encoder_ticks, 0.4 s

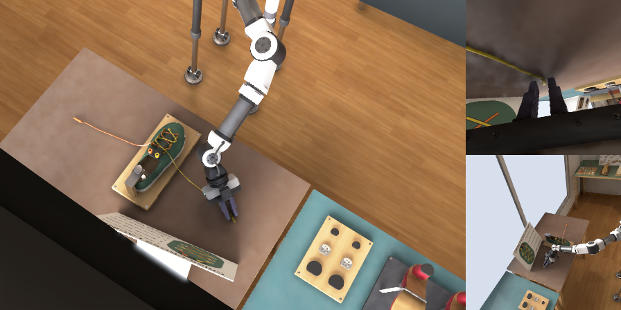R joints -55 96 119 68 126 56 88, 891 407 18, 39 62 -68, -84 54 0, 16. Torso joints 631. Base. Camera 1322 504 1699, -34 -10 -93, -48 87 8
1417,3136,3403,2824,3481,2682,3045,16,631,0,0,2048

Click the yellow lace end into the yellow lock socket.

1418,3133,3405,2822,3483,2680,3044,16,631,0,0,2048
